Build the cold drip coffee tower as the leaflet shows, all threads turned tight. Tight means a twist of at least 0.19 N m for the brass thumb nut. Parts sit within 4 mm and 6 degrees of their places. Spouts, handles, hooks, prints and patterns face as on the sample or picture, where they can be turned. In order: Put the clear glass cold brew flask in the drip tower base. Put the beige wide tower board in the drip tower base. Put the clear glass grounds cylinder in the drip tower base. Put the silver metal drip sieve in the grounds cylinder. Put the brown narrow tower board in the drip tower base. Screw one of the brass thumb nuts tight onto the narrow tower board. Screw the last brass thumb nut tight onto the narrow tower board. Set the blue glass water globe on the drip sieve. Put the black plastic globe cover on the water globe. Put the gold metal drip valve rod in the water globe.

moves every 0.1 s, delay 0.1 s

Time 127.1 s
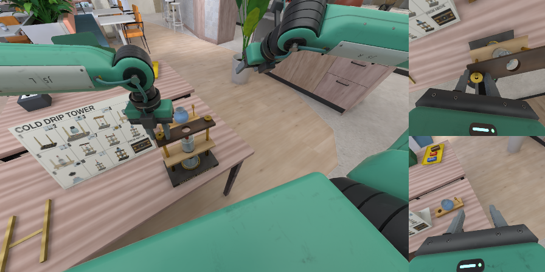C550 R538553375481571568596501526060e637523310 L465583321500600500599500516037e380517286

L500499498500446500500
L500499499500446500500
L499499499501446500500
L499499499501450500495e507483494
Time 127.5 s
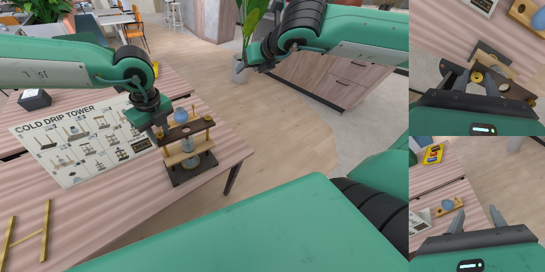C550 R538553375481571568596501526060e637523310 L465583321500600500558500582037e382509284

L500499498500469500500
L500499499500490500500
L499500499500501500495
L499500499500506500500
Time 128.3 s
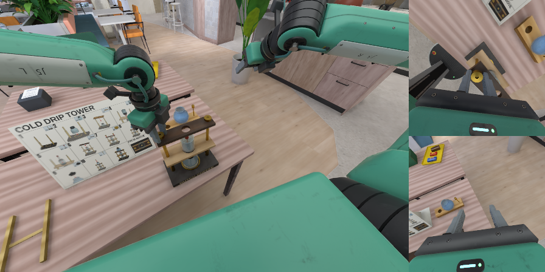C550 R538552375481571568596501527060e637523310 L465583321500600500544500590027e383508283

L499500499500554500500e495517506
L499500499499555500500
L499500499499554500500
L500500499500554500500
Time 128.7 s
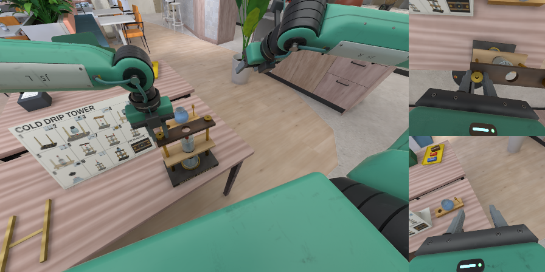C550 R538552375481571568596501527060e637523310 L465583321500600500595500531027e380515286

L500500499500554499500e498515505
L500500499500555499500
L500500499500555500500
L500500499500554500500
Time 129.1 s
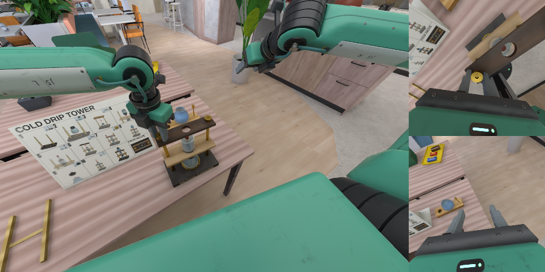C550 R538553375481571568596501526060e637523310 L465583321500600500589500454027e379521288

L500500499500553499500e499514504
L500500499500554499500
L501500499499555499500
L501500499499555500500
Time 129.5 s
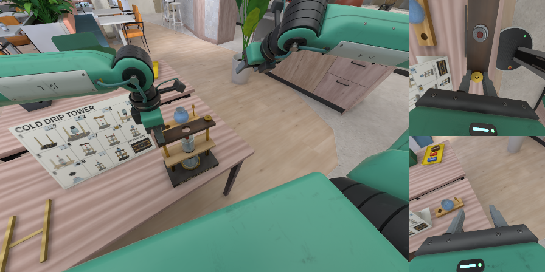C550 R538553375481571568596501527060e637524310 L465583321500600500529500404027e378527289

L501500499500555500500e500512504
L501500498500555499500
L501500498499554499500
L501500498499554500500
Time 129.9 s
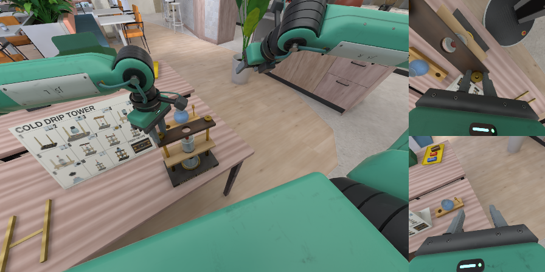C550 R538553375481571568596501526060e637524310 L465583321499600500450500413027e378533291

L500500498500554500500e502510503
L500500498500554500500
L500500498499555500500
L500500498499555500500
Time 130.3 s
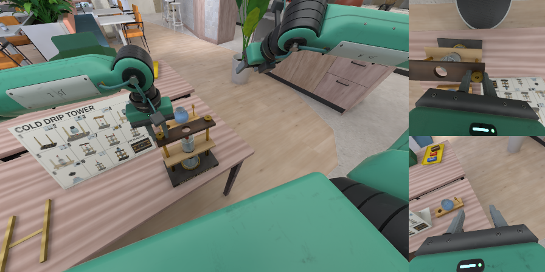C550 R538553374481571568596501527060e637524310 L465583321499600500403500475027e378537292

L500500498500554500500e500510502
L500500498500554500500
L500500498500555500500
L500500498499551500500
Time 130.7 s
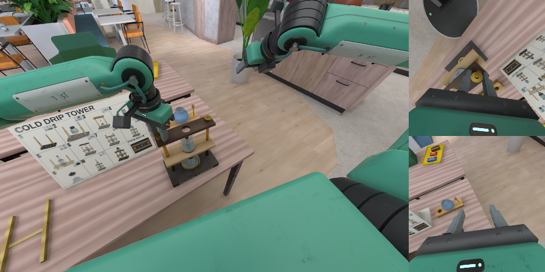C550 R538552374481571568596501527060e637523310 L465583321500600501415499552027e378541293

L500500498499532500500
L500500498500512500500
hold
hold
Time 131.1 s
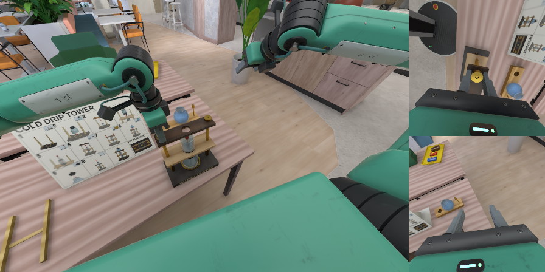C550 R538552375481571568596501527060e637523310 L465583321500600500449500586027e379544293

L499500498500478500510e498494498
L499500498500456500500
L499500498501446500500
L500499499501445500500
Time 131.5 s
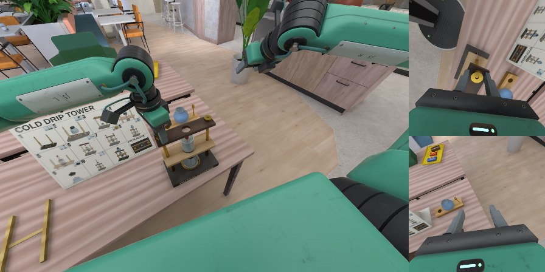C550 R538552375481571568596501527060e637523310 L465583321499600500426500567037e378542293

L500499499501446500500
L499499499500446499500e499489497
L499499499500447499500
L499499499500447500500
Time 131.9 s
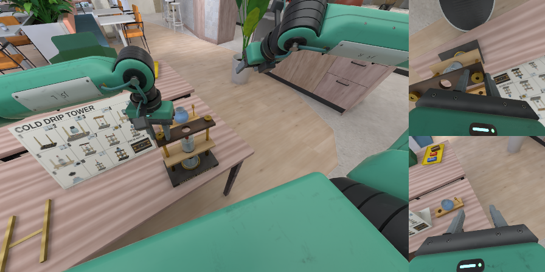C550 R538553375481571568596501526060e637523310 L465583321500600500400499492037e378538292

L499500498500446500500
L500499499501446500500
L500499499501447500500e500488497
L499499498500446500500
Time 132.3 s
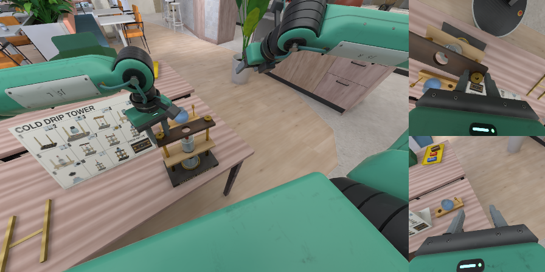C550 R538553375481571568596501526060e637523310 L465583321500600500435500424037e378535291

L499499498500447500500
L499499499501446500500
L499499499501446500500e500487496
L500499499500446500500
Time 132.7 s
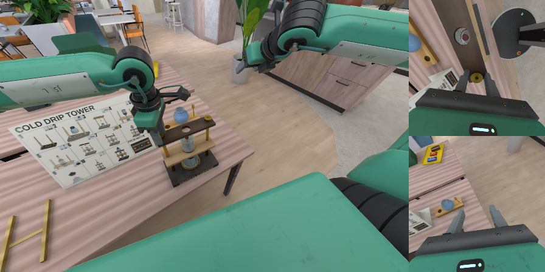C550 R538552375481571568596501527060e637523310 L465583321500600500509500400037e378530290

L500499499500447500500
L500499499501447500500e501487496
L499499498501446500500
L499499498500447500500
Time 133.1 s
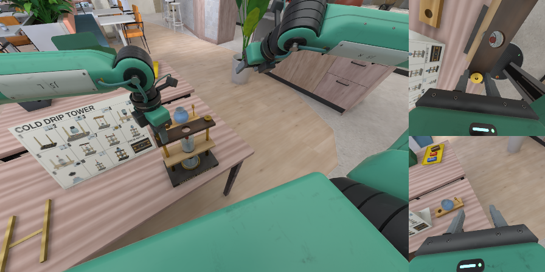C550 R538553375481571568596501526060e637523310 L465583321500600500578500437037e379524288

L499499499500447500500
L499499499501446500500e503483495
L499499499501446500500
L500499498500446500500
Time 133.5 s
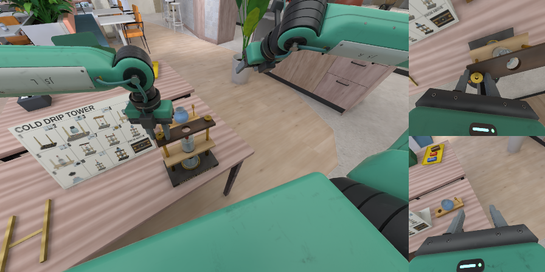C550 R538552375481571568596501526060e637523310 L465583321500600500599500511037e380517286

L500500498500447500500
L499499499501447500500
L499499499500447500500e507482494
L500499499500449500495
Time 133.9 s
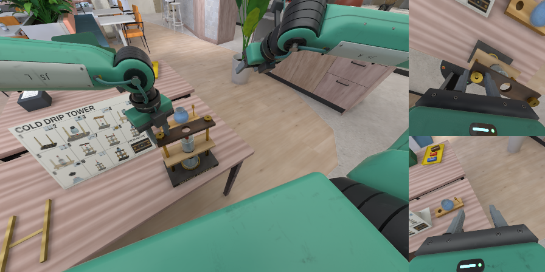C550 R538553375481571568596501526060e637523310 L465583321500600500562500578037e381511284

L500499499500469500500
hold
L498499499500501500495
L498499499500506500500
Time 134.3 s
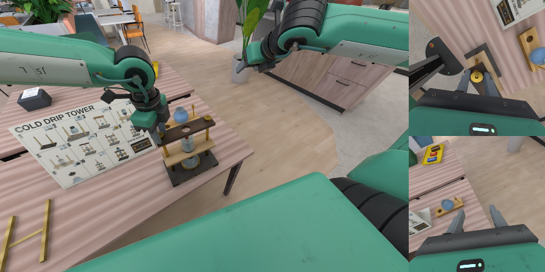C550 R538552375481571568596501527060e636523310 L465583321500600500520500598032e383506283

L499499499501522500495
L499499499501539500500
L499500499500549500500
L499500499500552500500
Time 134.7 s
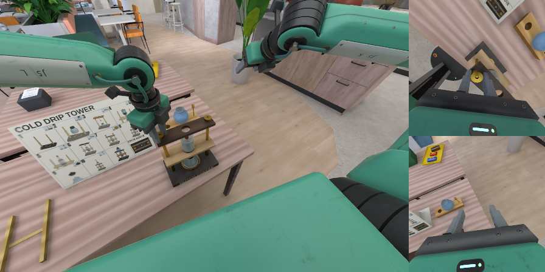C550 R538552375481571568596501527060e636523310 L465583321500600500549500587027e382509284

L499500499500554500500
L499500499500554500500e497516506
L499500499500554500500
L500500499500553500500
